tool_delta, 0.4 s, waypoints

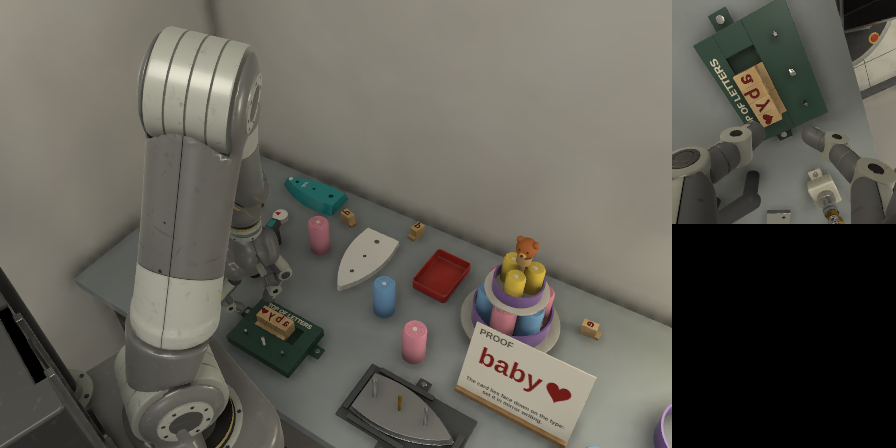R -203 903 726, -6 100 -3, -89 -7 -45, 37, tips 0 -32 176, 30 123 158, 0 29 178, -30 123 158. Base. Camera 996, -4 70 71, 100 5 0

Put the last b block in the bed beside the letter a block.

R445551485499495567500t500500500i500500500m500500500r500500500 B500500500
